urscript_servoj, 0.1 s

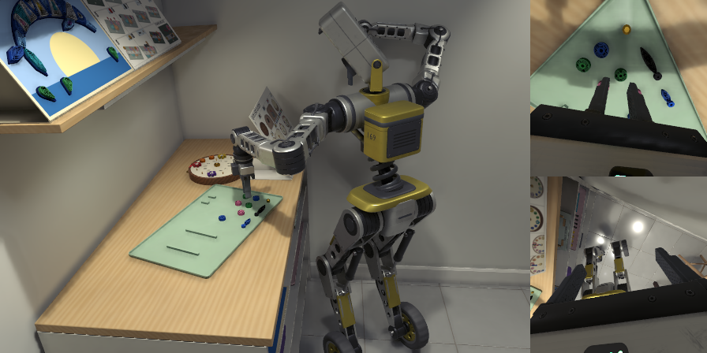R joints 138 46 -106 108 -54 98 -120, 358 -184 302, 0 0 -100, 0 -100 0, 110. L joints 91 137 -98 136 -96 86 -103, 131 466 61, 0 0 -100, -98 21 0, 29. Torso joints 385. Base. Camera -1227 981 823, 82 -36 -44, -43 -90 -7
servoj([2.4002, 0.8002, -1.8568, 1.8875, -0.9362, 1.7116, -2.0925]) # right
rq_move(0) # right
servoj([1.5947, 2.3976, -1.7029, 2.3690, -1.6677, 1.5022, -1.8060]) # left
rq_move(188) # left
set_torso([0.385])
set_base([0.000, 0.000, 0.0000])

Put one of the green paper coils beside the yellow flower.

servoj([2.3994, 0.8003, -1.8573, 1.8883, -0.9368, 1.7110, -2.0920]) # right
servoj([1.5839, 2.4046, -1.7667, 2.3622, -1.7125, 1.4502, -1.8141]) # left
set_base([0.000, 0.000, 0.0001])
